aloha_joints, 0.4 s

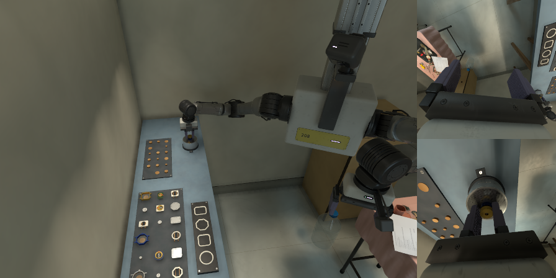R joints -52 32 77 114 63 -110 118, 44 -659 79, -1 0 -100, -45 89 0, 24. L joints 117 16 -100 71 -65 97 -125, 580 61 385, 0 0 -100, 0 -100 0, 94. Torso joints 338. Camera 1078 -129 914, -74 -30 -60, -36 93 -1
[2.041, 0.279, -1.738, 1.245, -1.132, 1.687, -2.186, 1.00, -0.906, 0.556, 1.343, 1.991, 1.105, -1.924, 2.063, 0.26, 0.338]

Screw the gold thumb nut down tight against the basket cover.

[2.042, 0.278, -1.738, 1.244, -1.132, 1.687, -2.187, 1.00, -0.891, 0.554, 1.346, 1.990, 1.095, -1.937, 2.125, 0.42, 0.338]
